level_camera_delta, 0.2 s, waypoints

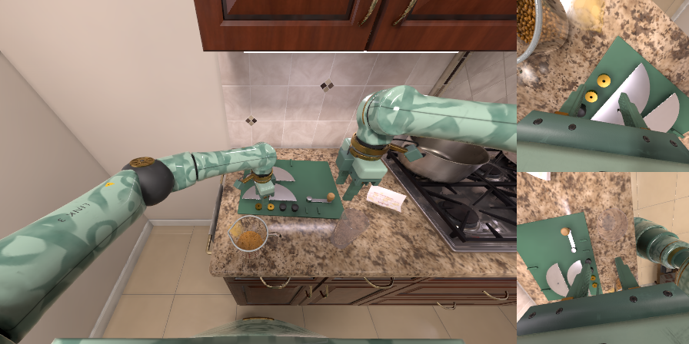R 225 348 289, 0 100 0, 0 0 -100, 44. L 12 530 388, 0 100 0, -33 0 94, 60. Base. Head 0 45. Camera 594, 0 71 71, 100 0 0

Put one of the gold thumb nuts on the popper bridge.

R500500499500499500500 L490542496500501500478 B500499501
